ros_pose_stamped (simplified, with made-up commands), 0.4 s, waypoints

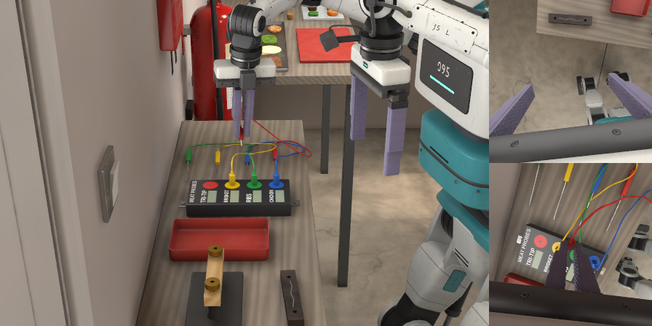R 512 -220 151, 5 -8 -100, -100 6 -5, 11. L 402 240 303, 0 0 -100, 0 -100 0, 128. Base. Camera 897 1291 865, -22 -86 -46, -97 26 -2
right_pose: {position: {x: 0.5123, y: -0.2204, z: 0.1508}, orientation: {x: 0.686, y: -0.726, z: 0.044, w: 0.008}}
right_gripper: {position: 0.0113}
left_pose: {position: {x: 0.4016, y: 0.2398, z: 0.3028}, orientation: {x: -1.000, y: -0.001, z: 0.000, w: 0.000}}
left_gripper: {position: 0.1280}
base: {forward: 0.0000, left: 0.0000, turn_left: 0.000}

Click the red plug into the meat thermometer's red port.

right_pose: {position: {x: 0.5711, y: -0.1999, z: 0.1259}, orientation: {x: 0.696, y: -0.692, z: 0.150, w: 0.119}}
right_gripper: {position: 0.0003}
left_pose: {position: {x: 0.4014, y: 0.2398, z: 0.3024}, orientation: {x: -1.000, y: -0.001, z: 0.000, w: -0.001}}
base: {forward: -0.0002, left: 0.0000, turn_left: 0.000}
